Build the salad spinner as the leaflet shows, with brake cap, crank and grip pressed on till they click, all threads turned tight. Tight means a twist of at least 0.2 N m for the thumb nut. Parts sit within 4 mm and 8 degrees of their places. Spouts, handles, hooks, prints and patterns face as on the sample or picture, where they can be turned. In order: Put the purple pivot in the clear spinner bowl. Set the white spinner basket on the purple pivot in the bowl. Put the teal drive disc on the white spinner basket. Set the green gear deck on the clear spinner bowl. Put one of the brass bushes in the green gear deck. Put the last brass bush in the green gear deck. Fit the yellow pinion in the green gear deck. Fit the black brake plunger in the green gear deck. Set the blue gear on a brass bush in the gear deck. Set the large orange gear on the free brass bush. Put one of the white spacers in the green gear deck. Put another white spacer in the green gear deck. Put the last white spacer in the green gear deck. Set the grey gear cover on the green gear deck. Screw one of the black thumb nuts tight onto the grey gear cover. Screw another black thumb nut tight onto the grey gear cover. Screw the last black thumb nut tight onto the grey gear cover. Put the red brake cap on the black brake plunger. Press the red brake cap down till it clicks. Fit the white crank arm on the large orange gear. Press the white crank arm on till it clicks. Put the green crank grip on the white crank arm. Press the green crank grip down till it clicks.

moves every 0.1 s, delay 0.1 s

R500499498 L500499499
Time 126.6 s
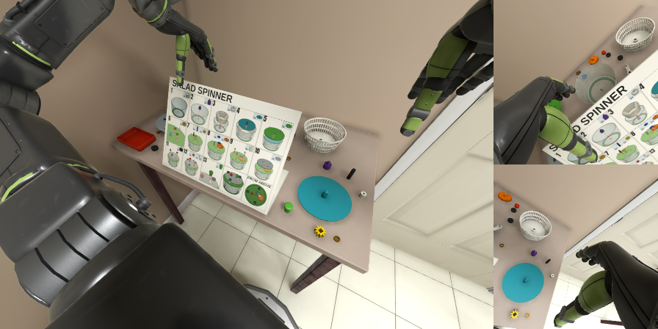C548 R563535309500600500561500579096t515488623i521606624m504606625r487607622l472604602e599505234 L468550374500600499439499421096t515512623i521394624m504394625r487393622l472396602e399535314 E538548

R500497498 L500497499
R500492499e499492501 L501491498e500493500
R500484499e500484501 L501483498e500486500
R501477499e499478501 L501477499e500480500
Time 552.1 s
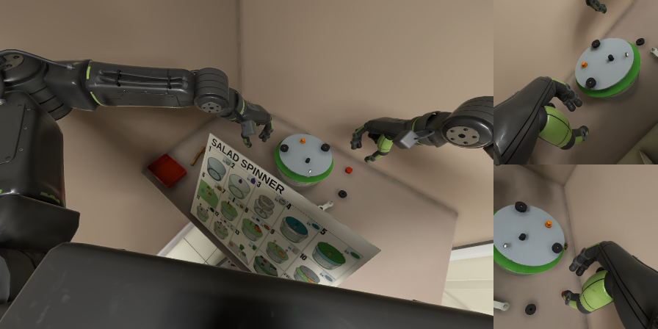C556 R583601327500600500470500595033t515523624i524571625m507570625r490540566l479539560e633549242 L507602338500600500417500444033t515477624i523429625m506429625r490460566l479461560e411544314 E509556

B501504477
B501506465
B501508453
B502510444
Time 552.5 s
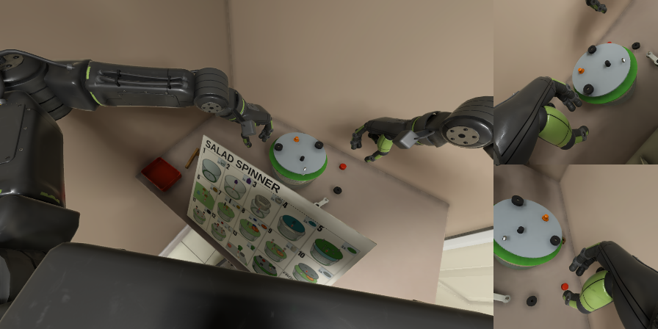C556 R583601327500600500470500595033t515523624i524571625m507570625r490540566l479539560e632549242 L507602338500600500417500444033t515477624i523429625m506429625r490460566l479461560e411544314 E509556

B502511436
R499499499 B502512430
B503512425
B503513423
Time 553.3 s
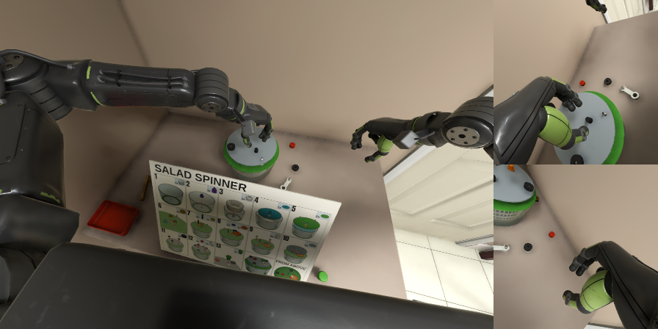C556 R583601327500600500470500595033t515523624i524571625m507570625r490540566l479539560e633549242 L507602338500600500417500444033t515477624i523429625m506429625r490460566l479461560e411544314 E509556

B502510440
B501508449
B501507459
B501505470
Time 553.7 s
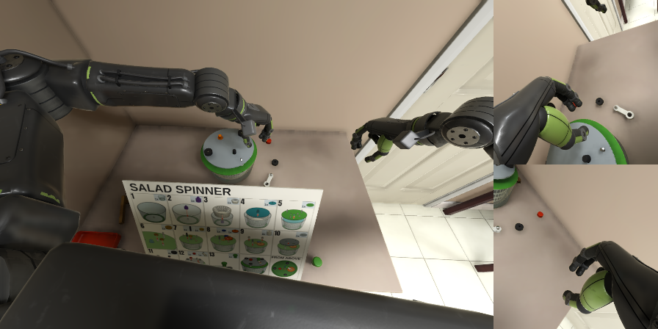C556 R583601327500600500470500595033t515523624i524571625m507570625r490540566l479539560e633549242 L507602338500600500417500444033t515477624i523429625m506429625r490460566l479461560e411544314 E509556

B501503482
hold
hold
hold
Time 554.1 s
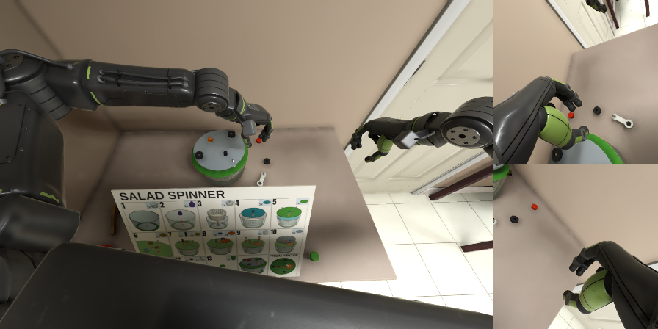C556 R583601327500600500470500595033t515523624i524571625m507570625r490540566l479539560e633549242 L507602338500600500417500444033t515477624i523429625m506429625r490460566l479461560e411544314 E509556

hold
L499494499500497500500t500502500i500498500m500498500
L499489500500494500500
L501481501500490500500
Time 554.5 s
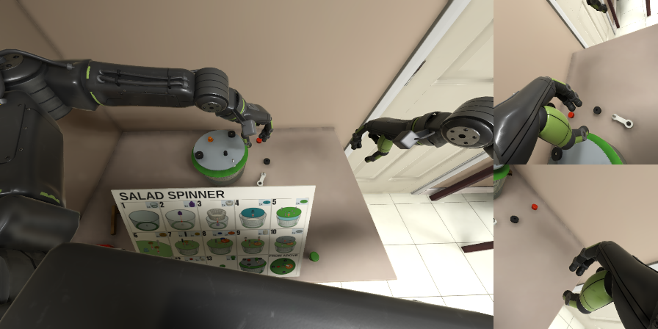C556 R583601327500600500470500595033t515523624i524571625m507570625r490540566l479539560e633549242 L507601338500600500418500443034t515478624i523429625m506428625r490460566l479461560e411544314 E509556

L502474502500486500500
L504470503500483499500
L506471505500482500500
L509474508500482500500
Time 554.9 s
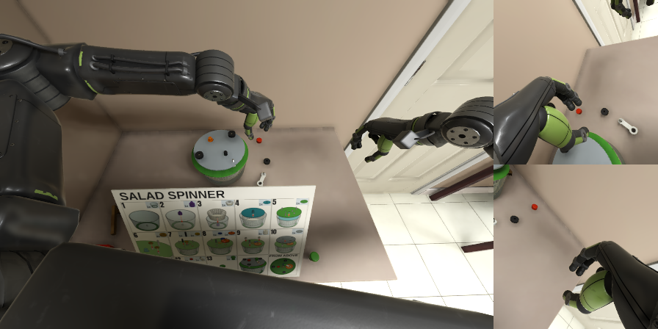C556 R583601327500600500470500595033t515523624i524571625m507570625r490540566l479539560e633549242 L508592339500600500430500428037t515479624i523427625m507427625r490460566l479461560e414538315 E509556

L511480511500482500500e525484506
L513491514500482500500e528489507
L513504515501482500500e529495507
L512516513501482500500e528504508
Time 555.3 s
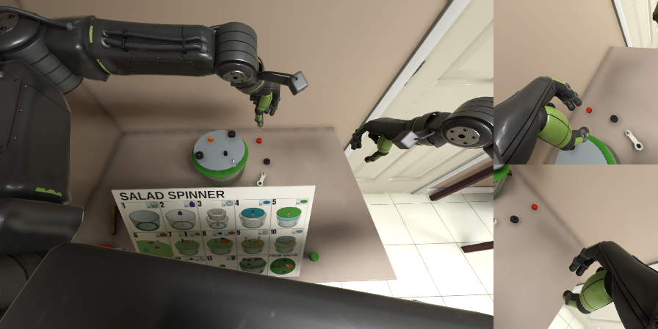C556 R583601327500600500470500595033t515523624i524571625m507570625r490540566l479539560e633549242 L513584344500600500452499412037t515479624i523427625m507427625r490460566l479461560e424532318 E509556

L510522510500481500500
L507526508500481499500
L505529506500482499500
L504529504501482500500
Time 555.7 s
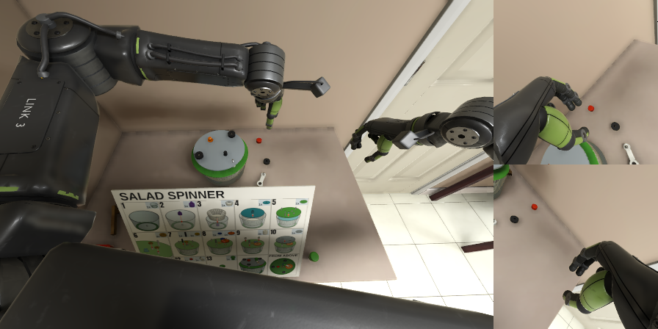C556 R583601327500600500470500595033t515523624i524571625m507570625r490540566l479539560e632549242 L518593349500600500479499402037t515479624i523427625m507427625r490460566l479461560e435536321 E509556

L502530503501482500500
L502530502500483500500e522517503
L501532501500485500500e520516501
Re500502500 L500534500500490500500e516519501
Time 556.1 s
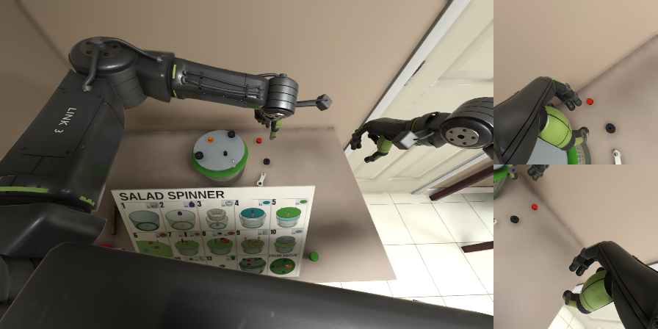C556 R583602327500600500470501595033t515523624i524571625m507570625r490540566l479539560e632549242 L519607351500600500505500400037t515479624i523427625m507427625r490460566l479461560e444544323 E509556

L499537499500494500500e510522501
L499535500
L498541499
L499538499
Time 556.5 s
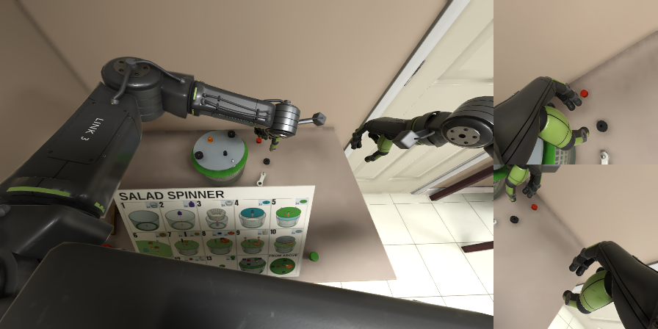C556 R582601327500600500470500595033t515523624i524571625m507570625r490540566l479539560e632549242 L520622351500600500516500401037t515479624i523427625m507427625r490460566l479461560e449552323 E509556

L500534499
L499526499e506514498
L499517499
L499507499
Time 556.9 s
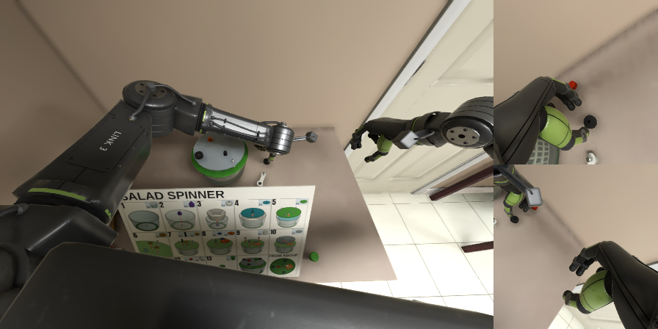C556 R582601327500600500470500595033t515523624i524571625m507570625r490540566l479539560e632549242 L520637351500600500516500401037t515479624i523427625m507427625r490460566l479461560e452561322 E509556

hold
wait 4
L499498500
hold
L499498499
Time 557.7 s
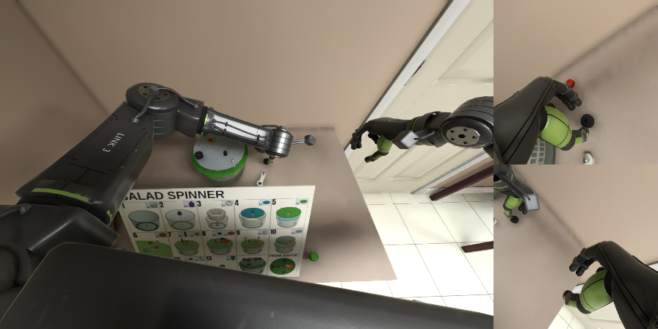C556 R582601327500600500470500595033t515523624i524571625m507570625r490540566l479539560e632549242 L520639351500600500516500401037t515479624i523427625m507427625r490460566l479461560e452562322 E509556

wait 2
L498504499
L498510499
L498516498
L498518498
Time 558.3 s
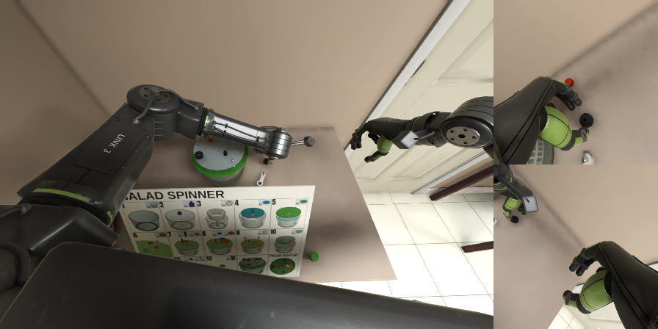C556 R582601327500600500470500595033t515523624i524571625m507570625r490540566l479539560e632549242 L519641351500600500516500401037t515479624i523427625m507427625r490460566l479461560e452563322 E509556

L498514499
L499506499
L499501499
hold
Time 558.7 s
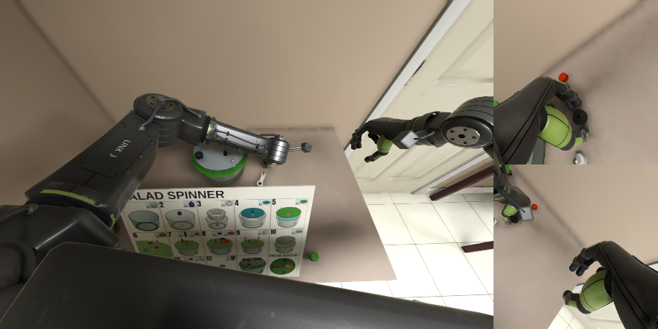C556 R582601327500600500470500595033t515523624i524571625m507570625r490540566l479539560e632549242 L519647351500600500516500401037t515479624i523427625m507427625r490460566l479461560e453567321 E509556

L499499500500499500500
hold
L499499499
Lt500496500i500504500m500505500
